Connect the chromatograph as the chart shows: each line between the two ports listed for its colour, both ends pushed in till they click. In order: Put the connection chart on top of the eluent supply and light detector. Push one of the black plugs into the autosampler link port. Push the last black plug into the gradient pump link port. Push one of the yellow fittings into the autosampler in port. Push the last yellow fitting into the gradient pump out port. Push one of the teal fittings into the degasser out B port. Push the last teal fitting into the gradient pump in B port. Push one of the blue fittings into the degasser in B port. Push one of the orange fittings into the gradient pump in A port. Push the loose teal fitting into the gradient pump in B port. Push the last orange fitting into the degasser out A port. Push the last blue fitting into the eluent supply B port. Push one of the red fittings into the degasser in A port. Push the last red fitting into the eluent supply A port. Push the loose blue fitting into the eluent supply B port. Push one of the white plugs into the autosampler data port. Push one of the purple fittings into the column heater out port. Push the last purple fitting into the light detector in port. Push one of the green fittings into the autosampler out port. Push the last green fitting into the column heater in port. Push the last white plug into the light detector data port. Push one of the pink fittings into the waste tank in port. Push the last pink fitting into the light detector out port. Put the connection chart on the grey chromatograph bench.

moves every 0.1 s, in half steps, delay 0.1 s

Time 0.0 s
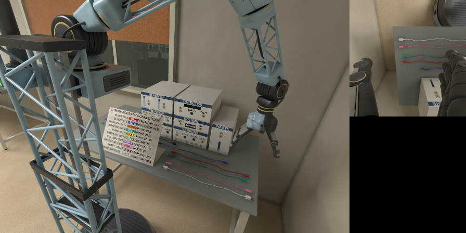C527 R596615409501600500411501545153t500408676i530590678m500590678r470590678e525459381

hold
B496500503
B486500511
B472499522
R497498498 B459499532
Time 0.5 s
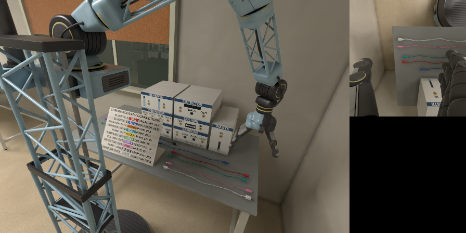C527 R593615410500600500409501542153t500408676i530590678m500590678r470590678e523459379

B449498540
B442498546
R499500504 B438497549
B437497549
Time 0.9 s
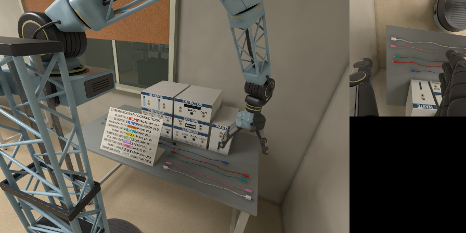C527 R582615412501600500405501530153t500408676i530590678m500590678r470590678e516459373

B440497547
B446498540
R501500501 B456499533
R502500499 B468499524
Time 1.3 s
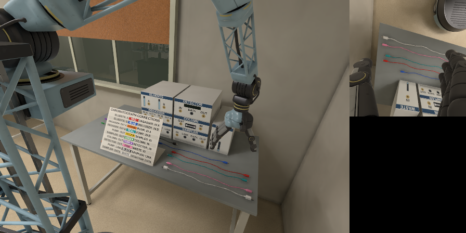C527 R570615412501600500402501518153t500408676i530590678m500590678r470590678e510459365

B483500515
R501500502
hold
hold
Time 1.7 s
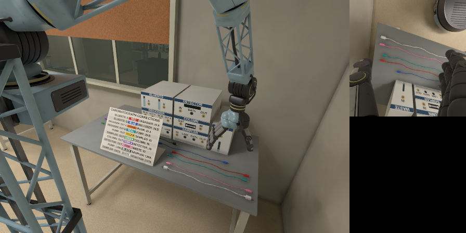C527 R569615412501600500401501515153t500408676i530590678m500590678r470590678e509459363

hold
E500498
E498481
E495453
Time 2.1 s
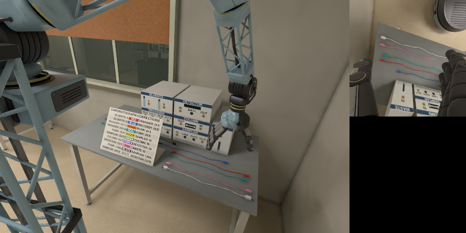C527 R569615412501600500401501515153t500408676i530590678m500590678r470590678e509459364

E492423
E490409
E491417
E494444
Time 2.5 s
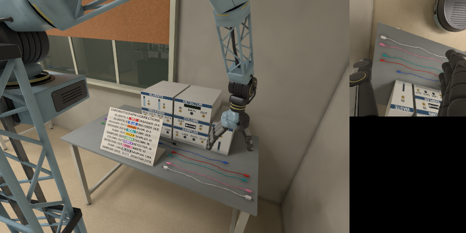C527 R569615412501600500401501515153t500408676i530590678m500590678r470590678e509459364

hold
hold
hold
hold
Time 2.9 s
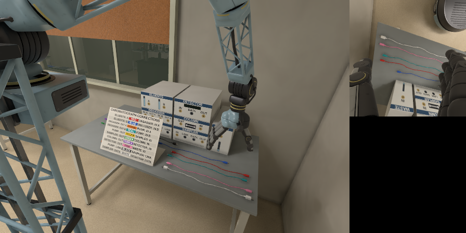C527 R569615412501600500401501515153t500408676i530590678m500590678r470590678e509459364

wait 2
R481498514500504500500t500501500i500499500m500499500r500499500
R460496530499510498500t500505500i500495500m500495500r500495500
R437494547497516500500t500508500i500492500m500492500r500492500
R421494559496522501500t500510500i500490500m500490500r500490500
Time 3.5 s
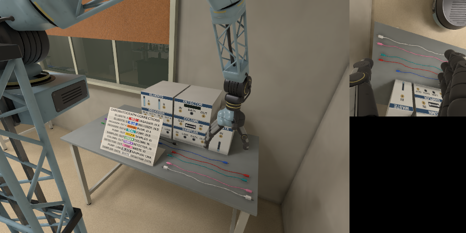C527 R561614418501600499402501522149t500413676i530584679m500585679r470585679e507454370

R408494568494530500500t500510499i500490499m500490499r500490499
R399494575493536501500t500509499i500490499m500490499r500490499
R393494581493540501500t500507500i500490500m500490500r500490500
R393494581491544502500t500506500i500490500m500490500r500490500
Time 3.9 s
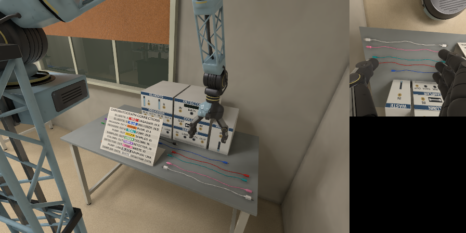C527 R540613433500600495411503546124t500424676i530571678m500571678r470571678e500446392

R394494577493548504500t500507500i500489500m500489500r500489500
R396494578493550504500t500508500i500489500m500489500r500489500
R396496578491550505500t500508499i500489500m500489500r500489500
R394494579492552507500t500508499i500489500m500489500r500489500
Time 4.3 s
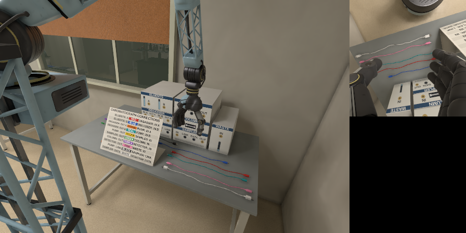C527 R518612450496600491434504575103t500432676i530558678m500558678r470558678e489441413

R394496580492554507500t500509500i500489500m500489500r500489500
R396496578492554507500t500510500i500489500m500489500r500489500
R396498578494552508500t500510500i500489500m500489500r500489500
R394498580497552508500t500510500i500488500m500488500r500488500
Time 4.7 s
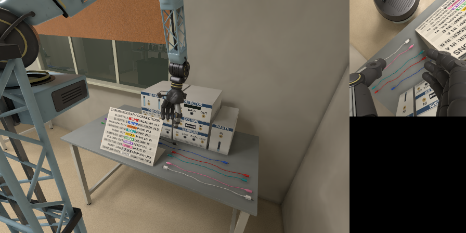C527 R495611467488599490468506594079t500442676i530544678m500544678r470544678e479440429

R394498577497552508500t500510500i500495500m500495500r500495500
R394498577497550508500t500511500i500495500m500495500r500495500
R396498578498546507500t500511500i500496500m500496500r500496500
R396500578498544507500t500512500
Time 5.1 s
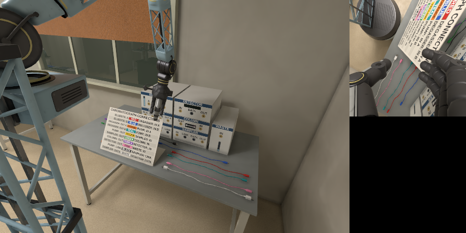C527 R472611484479598493504508600060t500454676i530537678m500537678r470537678e470440440

R399502576501540507500t500503500
R403504572502536506500t500511498i500493499m500493499r500493499
R414506562501528504500t500502500i500499500m500499500r500499500
R427508553501522504500t500503500i500499500m500499500r500499500
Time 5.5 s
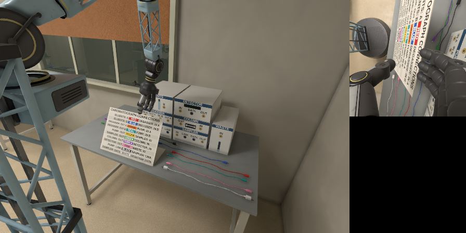C527 R452612499475597499530509595046t500463675i530532678m500532678r470532678e461441449

R445510540501516504500i500503500m500503500r500503500
R463512527501510502500i500502500m500502500r500502500
R481510514501504502500
R492504507
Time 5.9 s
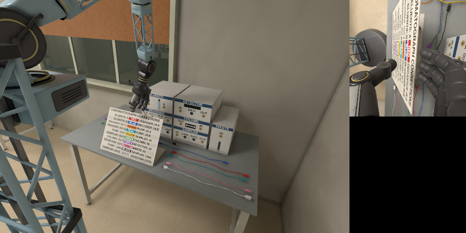C527 R443614506473596501538509592048t500463676i530534678m500534678r470534678e457444454

hold
hold
hold
hold
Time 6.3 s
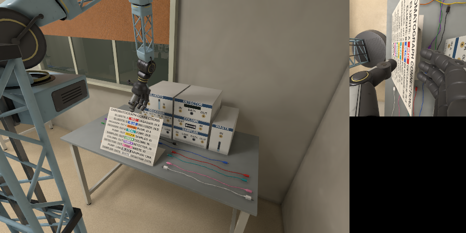C527 R443614506473596502537509592048t500463676i530534678m500534678r470534678e457444454

R497518500
R494536502
R488554505
R487564506
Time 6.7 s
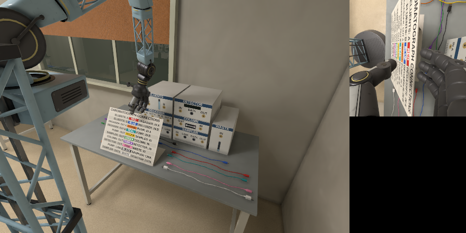C527 R441621506473596502537509592048t500463676i530534678m500534678r470534678e458450457

R484564503
R486556505
R488542505
R491530502
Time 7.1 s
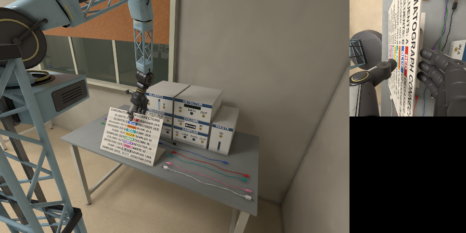C527 R439633507472596501537509592048t500463676i530534678m500534678r470534678e459460463

R496514501
hold
R500500500
hold
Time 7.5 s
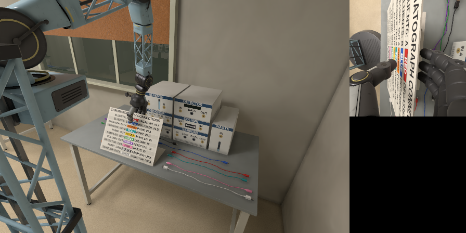C527 R438635508473596502537509592048t500463676i530534678m500534678r470534678e459461463

Rt500501500i500499500m500499500r500499500
Rt500505500i500495500m500495500r500495500
hold
Rt500505500i500496500m500496500r500496500
Rt500504500i500496500m500496500r500496500
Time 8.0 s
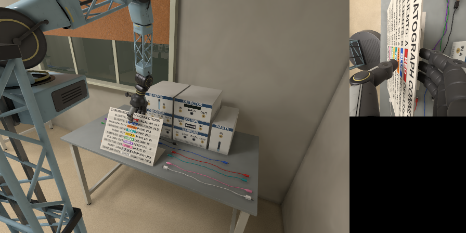C527 R438635508473596502537509592039t500468676i530530678m500530678r470530678e459461463

Rt500504500i500496500m500496500r500496500
Rt500504500i500496500m500496500r500496500
Rt500504500i500496500m500496500r500496500
Rt500504500i500496500m500496500r500496500
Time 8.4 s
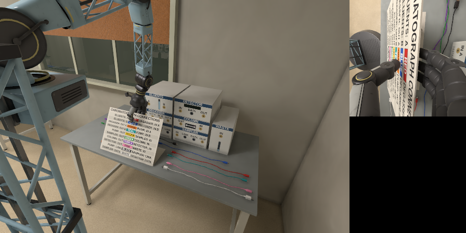C527 R438635508473596502537509592030t500472676i530525678m500525678r470525678e459461463

Rt500504500i500496500m500496500r500496500
Rt500504500i500496500m500496500r500496500
Rt500504500i500496500m500496500r500496500
Rt500504500i500496500m500496500r500496500
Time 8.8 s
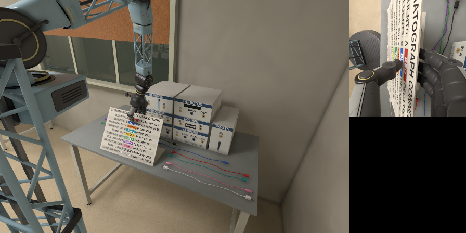C527 R438635508473596502537509592021t500477675i530521678m500521678r470521678e459461463

Rt500504500i500496500m500496500r500496500
Rt500504500i500496500m500496500r500496500
Rt500504500i500496500m500496500r500496500
Rt500504500i500496500m500496500r500496500
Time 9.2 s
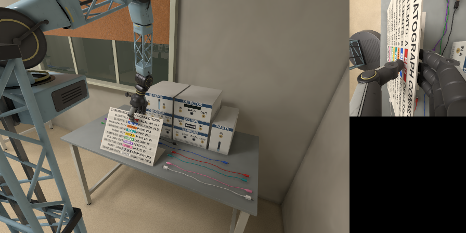C527 R438635508473596502537509592012t500481676i530516678m500516678r470516678e459461463

Rt500499500i500496500m500496500r500496500
Ri500496500m500496500r500496500
Ri500496500m500496500r500496500
Ri500495500m500495500r500495500
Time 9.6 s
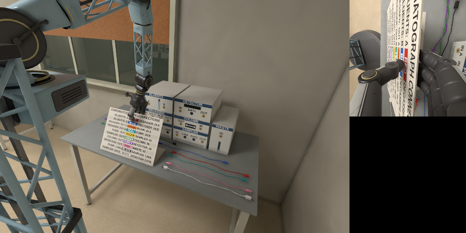C527 R438635508473596502537509592008t500480676i530511678m500511678r470511678e459461463

Ri500495500m500495500r500495500
Rt500509497i500496498m500497498r500497498
Rt500518492i500492495m500494496r500494496
Rt500525488i500488494m500490495r500490495
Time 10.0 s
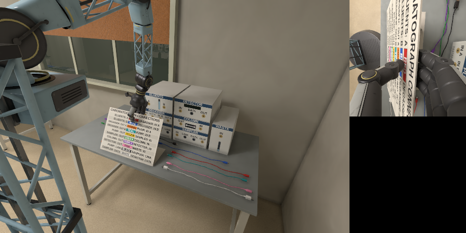C527 R438635508473596502538509592000t500484674i530510678m500507677r470506676e459462463

Ri500487493m500490495r500492496
Rt500520491i500486494m500488495r500491497
hold
Rr500491496
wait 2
R494492487
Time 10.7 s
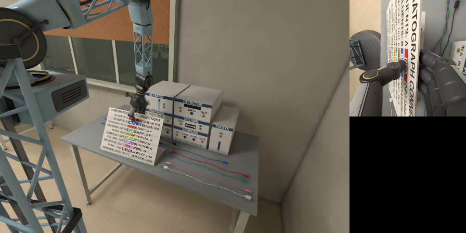C527 R438635508473596501538509592000t500485674i530509677m500507677r470505676e459461464

R486482469
R478470448
R475460435
R476444436t500521490r500490495
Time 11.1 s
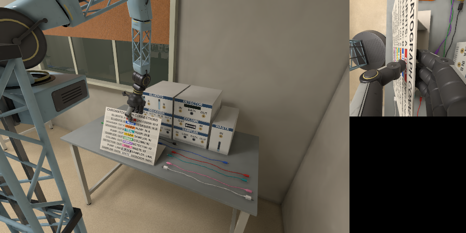C527 R434630498473596502537509592000t500485674i530507677m500506676r470505676e459454459

R481426448
R494412463500500500500
R509404476
R522404483498502501500
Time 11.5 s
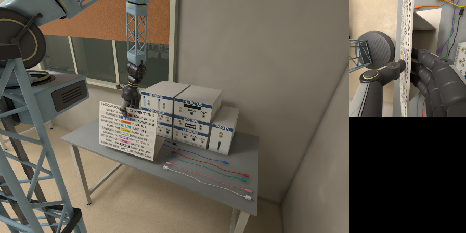C527 R432612489474596503538507592000t500485674i530506677m500506676r470505676e457437449

R532406485
R535408485i500490496r500489495
R534408484
R534408484
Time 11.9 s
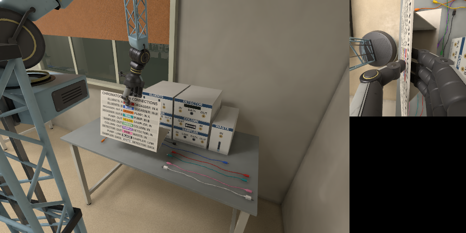C527 R439593486473596503539508592000t500485674i530507677m500506676r470505676e453422435

R535406485498502501500
R536406487
R538408485
R535408485
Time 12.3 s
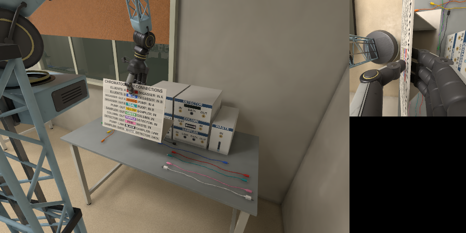C527 R447573483473596503539508592000t500485674i530507677m500506676r470505676e447409421

R535408485500502500500
R535408485
R535408482r500488494
R536408484498500501500
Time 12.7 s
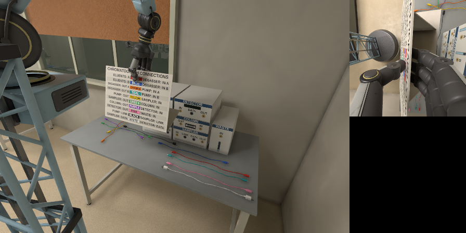C527 R454554479474596504540507591000t500485674i530507677m500506676r470505676e439400408

R536410487498502501500
R537410494
R542416506
R546438534e511504498
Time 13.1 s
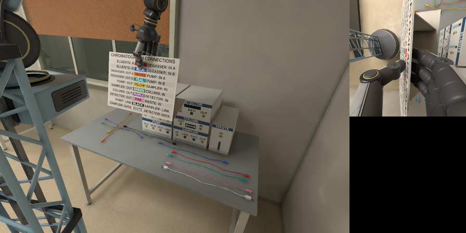C527 R462535478473596504541508591000t500485674i530507677m500506676r470505676e433395400

R548464564
R550488584
R544498592
R539504590
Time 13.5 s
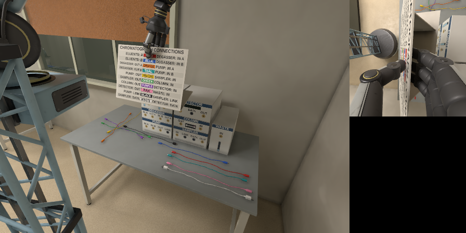C527 R472530493473596503541509591000t500485674i530507677m500506676r470505676e441401408

R539504590
R542504591
R542504591
R541504589
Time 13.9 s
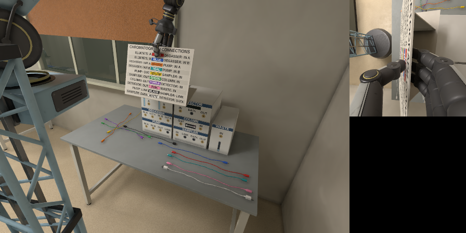C527 R481531513473596503541509591000t500485674i530507677m500506676r470505676e450411421

R539504590
R539504590
R542504591
R542504591i500490496r500487493
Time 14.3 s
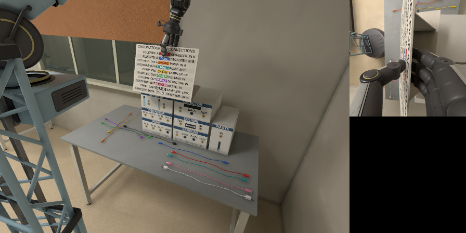C527 R489532532473596503541509591000t500485674i530507677m500506676r470505676e457425435

R541504589
R538510589
R538520586
R533536577509502495500
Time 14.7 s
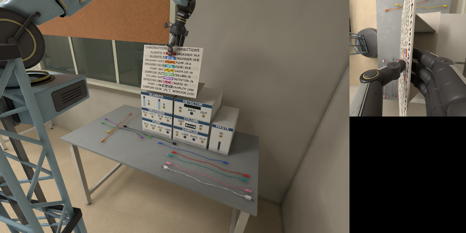C527 R498534551473596503541509591000t500485674i530507678m500506676r470504675e462444450

R530550567515502492500
R527544558519500491500
R526536554521500490500
R521532543516500491500
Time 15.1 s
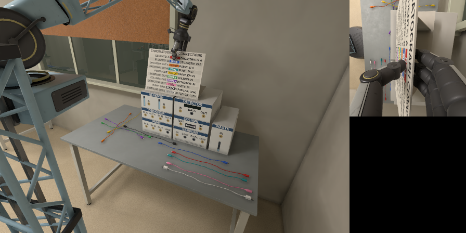C527 R504542564477596514541497591000t500486674i530509678m500507677r470504676e464455456

R512528529512500495500t500520491i500487494m500488495
R508512515
hold
Rt500519491i500484493m500486493
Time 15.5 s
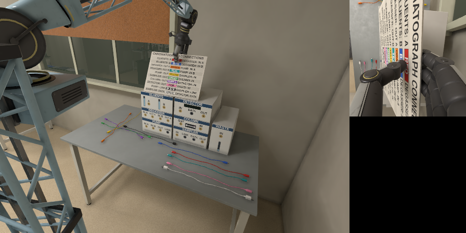C527 R506546569479596518541492591000t500486674i530510679m500508678r470505676e465458457

hold
R500502500t500514494i500488495m500489495r500489495
Rt500505498i500496498m500496498r500496498
R500500497t500499500i500501500m500501500r500501500
R500498497502500499500
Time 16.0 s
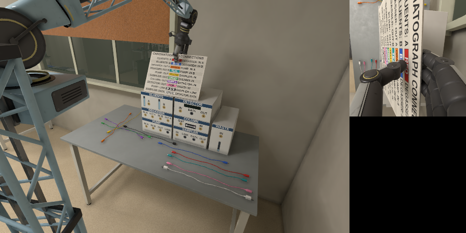C527 R506546568479596518541492591000t500486674i530511679m500509678r470506676e465457457

Rt500499500
Rt500499500i500500499m500500499r500500499
R500496500t500497500i500502499m500502499r500502499
R506478498t500491501i500508499m500509500r500510500
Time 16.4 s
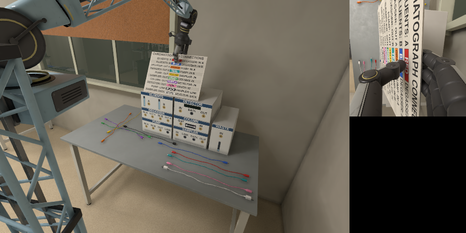C527 R506546568480596518541491591003t500484674i530513679m500511678r470508676e465457456

R510456496t500485502i500513499m500515500r500516501
R517432495t500485501i500516498m500516500r500517501
R518418490t500486501i500518497m500513500r500515501
R503414470t500488500i500516498m500511500r500512501
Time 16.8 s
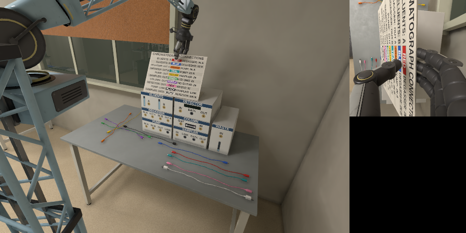C527 R509535567480596519541491591033t500470675i530528677m500526678r470525677e465454455

R484424448i500506501r500508501
R462448432t500497500i500499501e485400434
R451476429i500496501
R444494427499500498500t500502500i500497501
